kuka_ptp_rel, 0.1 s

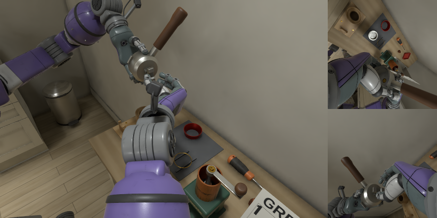R joints 107 56 -55 121 81 -37 119, 521 -23 367, 0 100 -1, 94 0 -35, 23, tips 15 28 125, 24 66 125, 6 66 125, -10 41 65. L joints 116 44 -50 95 118 -80 144, 524 45 372, 1 -100 1, -9 1 100, 64, tips 19 -11 125, 20 -89 125, 4 -91 125, -13 -85 122. Torso joints 347. Base. Camera 346 -409 646, 34 67 -66, 89 -46 -1

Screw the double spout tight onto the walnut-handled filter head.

R: PTP_REL {A1 -0.70, A2 -0.80, A3 0.09, A4 0.36, A5 -2.94, A6 0.76, A7 0.93}
R: GRIP(23.6)
L: PTP_REL {A1 0.28, A2 -0.34, A3 -0.25, A4 -0.74, A5 0.79, A6 -0.86, A7 1.42}
L: GRIP(48.5)
L: SET_thumb({thumb_x -1.7, thumb_y -0.1, thumb_z -0.7})
L: SET_index({index_x 0.5, index_y 0.6, index_z -1.2})
